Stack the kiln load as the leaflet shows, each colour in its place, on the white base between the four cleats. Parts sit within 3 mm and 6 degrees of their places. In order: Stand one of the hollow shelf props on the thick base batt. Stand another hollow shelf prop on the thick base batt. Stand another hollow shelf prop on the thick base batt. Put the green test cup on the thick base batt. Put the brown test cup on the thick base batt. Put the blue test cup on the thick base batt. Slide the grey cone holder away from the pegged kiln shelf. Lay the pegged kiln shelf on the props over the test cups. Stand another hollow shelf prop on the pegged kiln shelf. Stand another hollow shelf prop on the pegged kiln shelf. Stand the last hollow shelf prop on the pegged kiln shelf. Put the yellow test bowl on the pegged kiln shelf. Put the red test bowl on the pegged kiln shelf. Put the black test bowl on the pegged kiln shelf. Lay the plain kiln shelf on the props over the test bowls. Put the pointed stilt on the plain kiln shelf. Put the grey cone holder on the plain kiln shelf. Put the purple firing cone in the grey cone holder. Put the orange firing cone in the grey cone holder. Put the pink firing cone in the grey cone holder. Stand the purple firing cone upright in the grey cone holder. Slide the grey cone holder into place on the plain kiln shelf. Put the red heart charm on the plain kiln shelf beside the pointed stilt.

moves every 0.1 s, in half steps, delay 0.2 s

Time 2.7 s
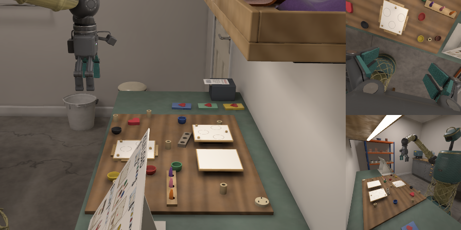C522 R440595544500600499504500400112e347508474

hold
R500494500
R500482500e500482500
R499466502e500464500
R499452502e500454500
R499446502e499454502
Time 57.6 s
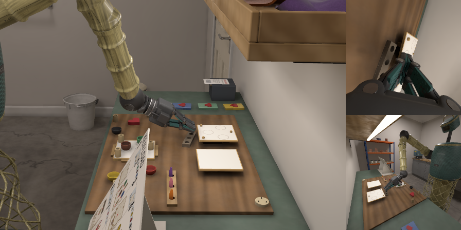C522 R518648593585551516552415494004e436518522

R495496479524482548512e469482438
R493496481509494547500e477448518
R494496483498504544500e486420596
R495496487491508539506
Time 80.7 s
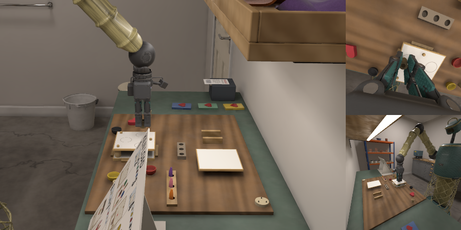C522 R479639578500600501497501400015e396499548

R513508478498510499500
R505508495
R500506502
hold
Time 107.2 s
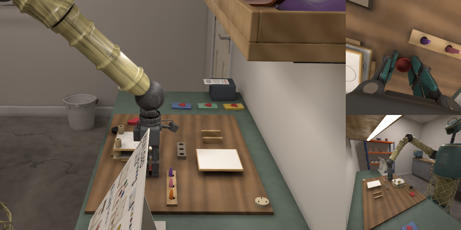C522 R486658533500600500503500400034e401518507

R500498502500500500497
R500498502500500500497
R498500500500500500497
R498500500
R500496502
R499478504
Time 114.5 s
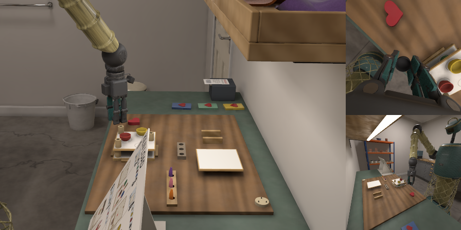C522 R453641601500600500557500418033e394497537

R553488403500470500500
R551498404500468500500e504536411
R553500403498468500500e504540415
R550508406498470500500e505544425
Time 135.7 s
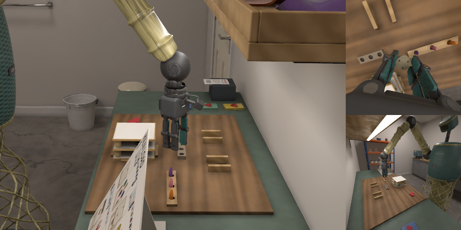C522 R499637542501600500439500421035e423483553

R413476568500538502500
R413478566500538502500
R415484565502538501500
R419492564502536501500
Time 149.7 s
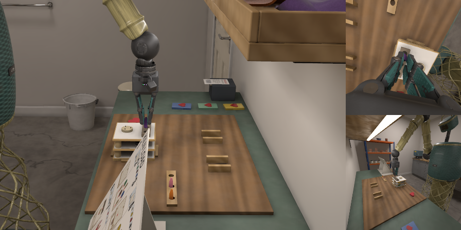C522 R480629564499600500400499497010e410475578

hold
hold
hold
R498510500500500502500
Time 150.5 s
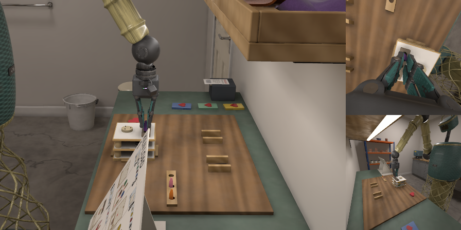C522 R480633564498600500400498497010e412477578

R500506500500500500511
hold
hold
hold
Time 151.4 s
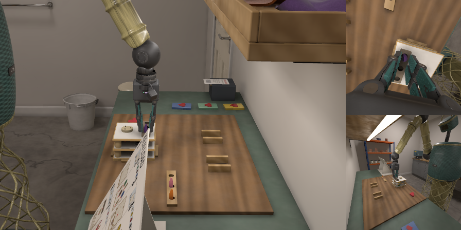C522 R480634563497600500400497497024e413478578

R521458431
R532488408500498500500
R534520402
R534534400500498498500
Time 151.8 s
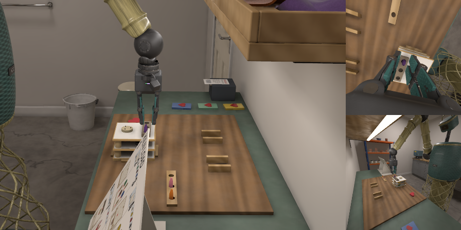C522 R484625551498600500400498496024e412475570

R534536402
R532536400
R532538402498498499500
R532538402
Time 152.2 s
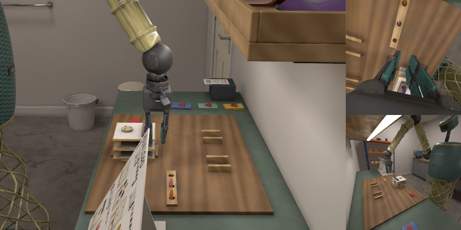C522 R492633529498600501400498495024e421481554

R533536404500498498500
R530536409500498498500
R526538418499498496500e525540432
R518534446e520532452
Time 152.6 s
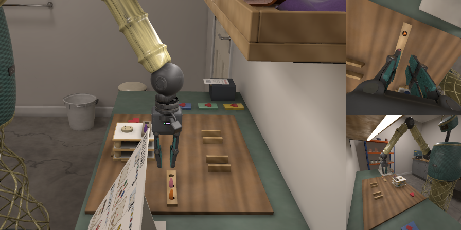C522 R499641509499600501400499494024e429490539

R510526473e515522476
R503514493e509512494
R500506502e504504499
Re500502502
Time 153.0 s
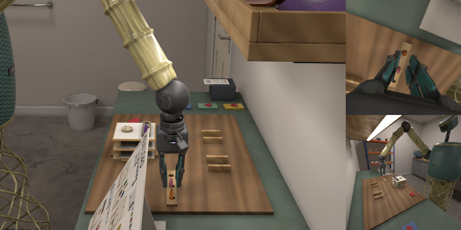C522 R502647500500600500400500493024e433495531

hold
hold
hold
R499514502500502500500
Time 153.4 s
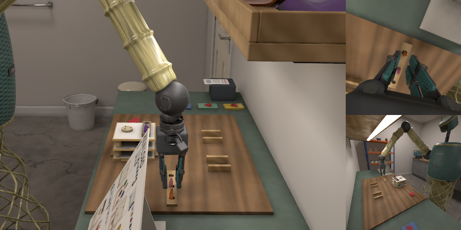C522 R502648501500600500400500493024e433496532

R498530500500506500500
R498536500
R500532500
R499520502
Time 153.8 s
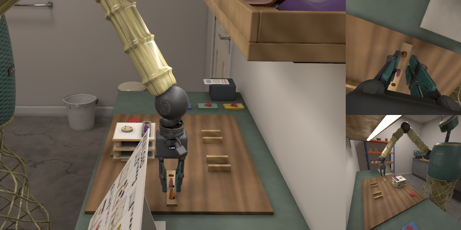C522 R501652501500600500400500496024e434498532

R499508502
hold
R500500500500500500484
hold
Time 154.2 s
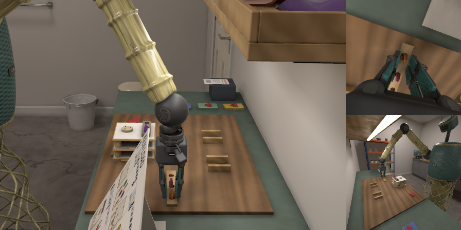C522 R501655501500600500400500496024e436500531

hold
hold
hold
R498498500500500500497
hold
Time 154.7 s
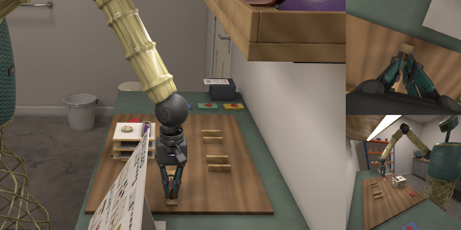C522 R501656501500600500400500496010e436501531

hold
hold
R499476502
R498450509
R491428533
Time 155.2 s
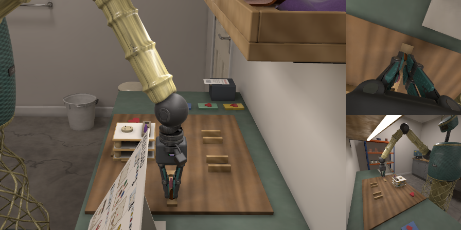C522 R501655501500600500400500496010e435499531

R483422559
R475434584499500502500
R471450597
R470462601
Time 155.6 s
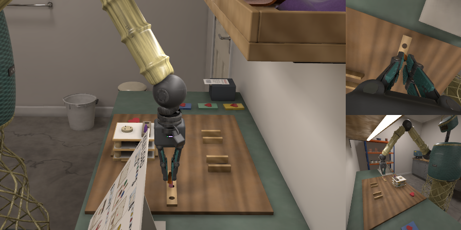C522 R499640509500600500400500496010e428488542

R471466603
R469466604e462466564
R469466606
R469466604502502501500
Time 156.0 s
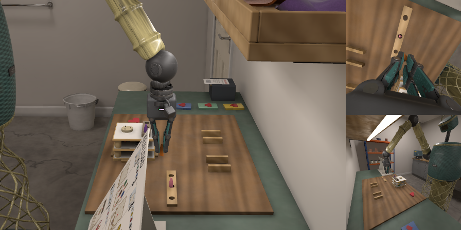C522 R493633528500600499400500496010e422482555

R469466604
R469468604
R469474604500500502500
R472496593e473494552
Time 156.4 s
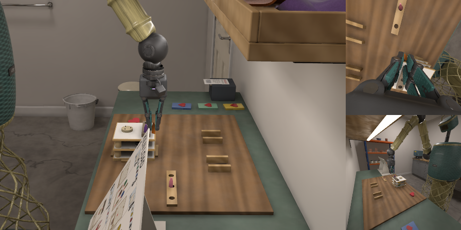C522 R485625553499600500400499497010e409474573

R479518579e494500518
R488530546e512506497
R496530517e517510492
R499522504e515510492
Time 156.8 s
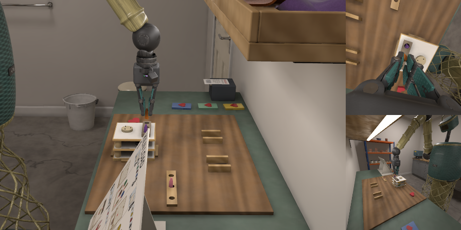C522 R480625572499600499400499497010e406474581

R498512500
R498506500
R500504500
hold
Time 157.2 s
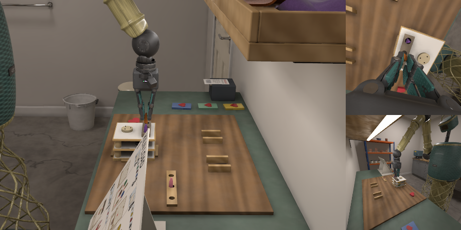C522 R479629573499600500400499497010e409475580

hold
hold
R502510500500502502500
R504520499
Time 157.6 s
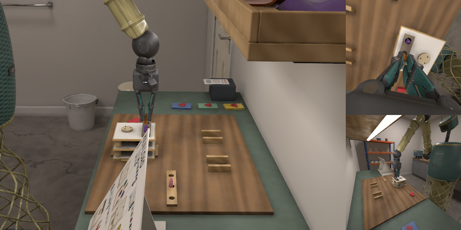C522 R480630573499600500400499497010e409475580

R502524500
R500520500
R498514500
R500508500500500500511
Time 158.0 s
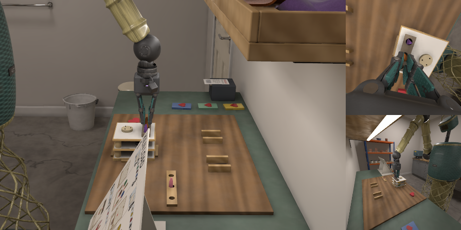C522 R480634572497600500400497498010e412478580

hold
hold
hold
hold
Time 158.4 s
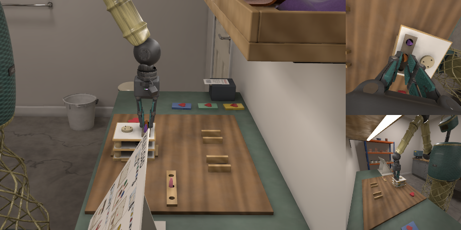C522 R480636572497600500400497498021e413479580

hold
R500476498500500500503
R502454491
R511444467
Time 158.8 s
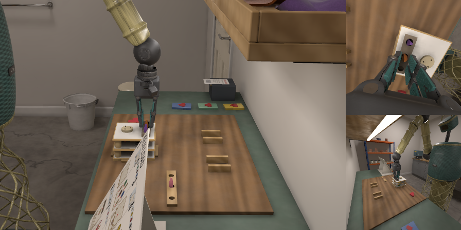C522 R480635572497600500400497498021e413479580

R522450437
R533478412500500500500
R537508403500500498500
R536524401
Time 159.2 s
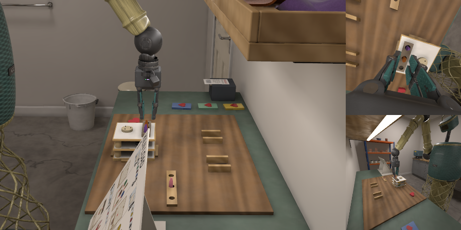C522 R484624563498600500400498498024e410474572

R536526401
R534528402
R534528402
R535532403500498498500
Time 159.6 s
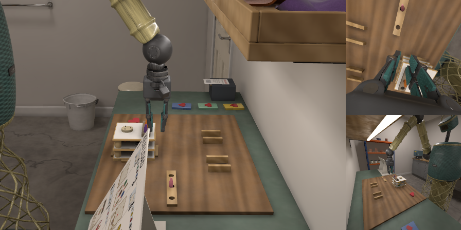C522 R491629542498600500400498497024e419479558

R534540408
R527552424499500496500
R520560444
R512552471498500499500
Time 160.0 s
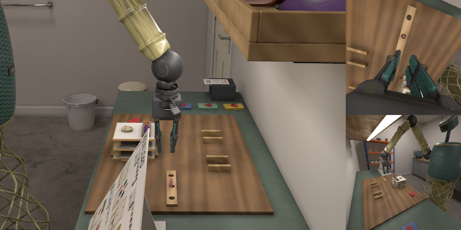C522 R499637521499600501400499497024e427487543

R504536491
R500518500
R499506502
hold
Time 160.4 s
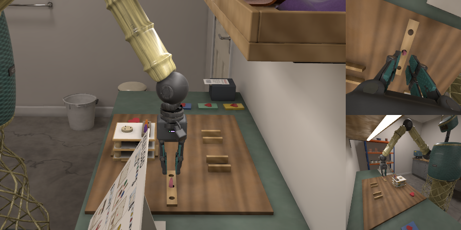C522 R501646516499600500400499497024e432493540

hold
R499512502
R499526504500498500500
R499530502e511516487
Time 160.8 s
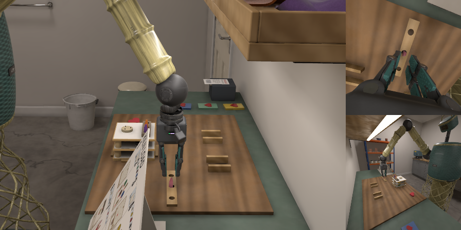C522 R501648516500600500400500497024e433494540

R500522500
R498512500
R500504502
R500502502
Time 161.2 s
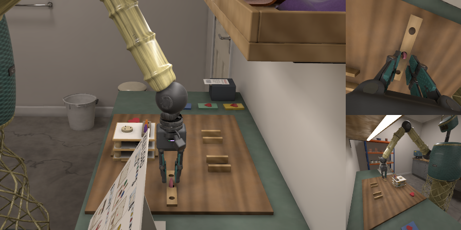C522 R501653516500600500400500496024e435497538

hold
R500500500500500500484
R500498500
hold
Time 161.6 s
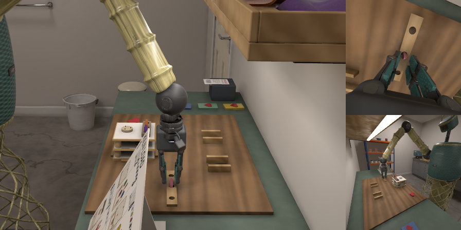C522 R501654516500600500400500496023e435497538

hold
hold
R498500500500500500497
hold
R500498500
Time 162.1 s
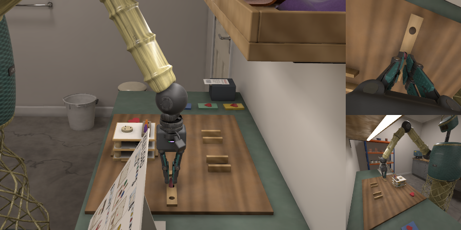C522 R501654516500600500400500496009e435497538

hold
R500494500
R499476502
R497452507
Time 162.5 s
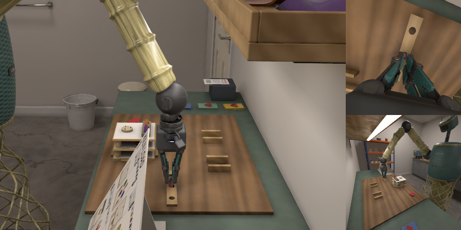C522 R501653516500600500400500496009e435497538

R491428525
R484418547
R478426571
R472442589
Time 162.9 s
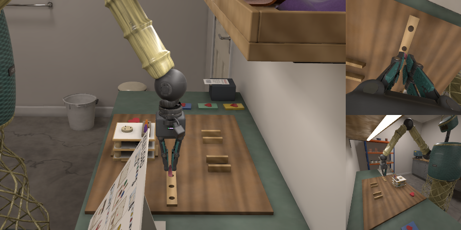C522 R499640521500600500400500496009e428488544

R469458598
R468466600500502502500
R468468600
R468466602
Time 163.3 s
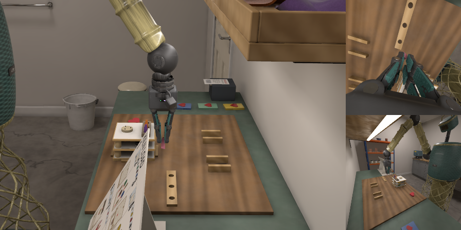C522 R493630541500600500400500497009e418479559

R468468600
R468468600e456478558
R468474602
R468484600502502501500e465486543
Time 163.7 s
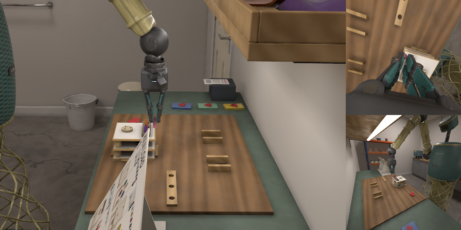C522 R486623562500600499400500497009e408473574

R473512585e490498519
R481538560500500502500e513512511
R493542530e522518507
R498532511e520516499
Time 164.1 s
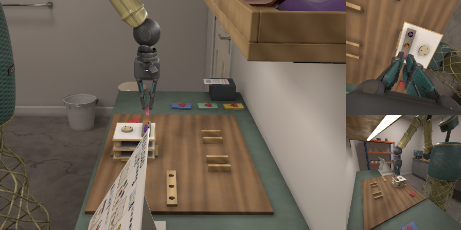C522 R480624580499600499400499498009e405473582

R499518504e513510495
R498510500e507506496
R500506500e506504499
R500504500e504502499
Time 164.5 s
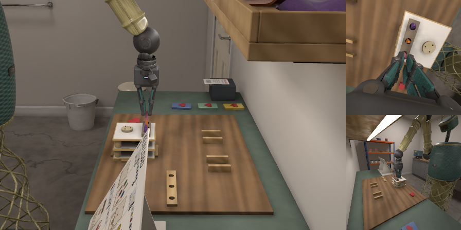C522 R480629582499600499400499498009e408475582

R500502500e502502500
hold
hold
hold
R500510502
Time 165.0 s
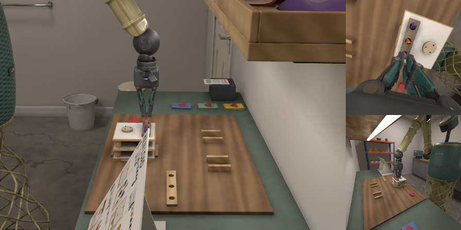C522 R480630581499600500400498498009e408476582

R499520502500500502500
R500522502
R502518500
R500514500
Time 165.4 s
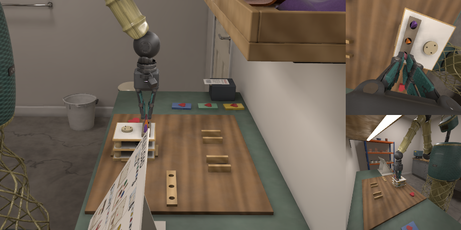C522 R480633582497600500400497498009e411477582

R498512499500500500512
hold
hold
hold
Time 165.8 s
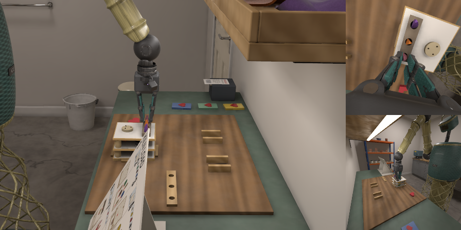C522 R480635581498600500400498497021e412479582

hold
hold
hold
hold
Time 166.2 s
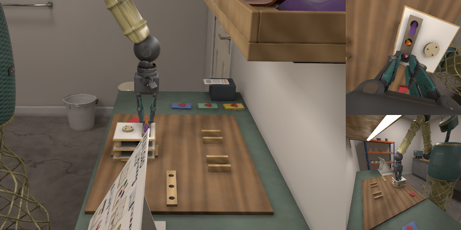C522 R480635582498600500400498497021e412479582

hold
R498498500501496498500
R498498499505492495500
R497498497504490493500
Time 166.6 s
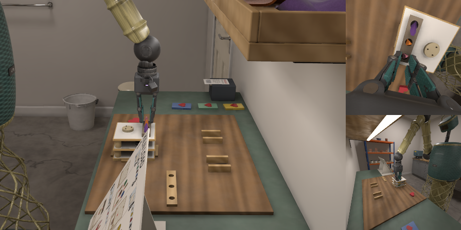C522 R480635582498600500400498496021e412478581

R497498497504488493500
R498498499504488493500
R498498499507490494500
R497498497507490494500
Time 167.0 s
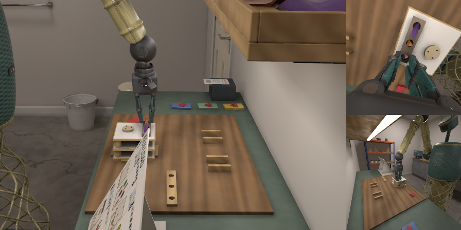C522 R479635581503600504401504488021e412476574

R497498495504490493500
R497498497504490493500
R498496499505490495500
R500498498505492495500
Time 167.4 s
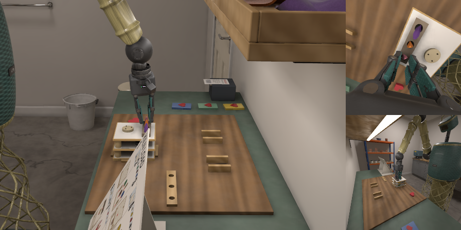C522 R479634580508599509402509481021e412474566

R500500498503494497500
hold
R500498500500498500500
hold
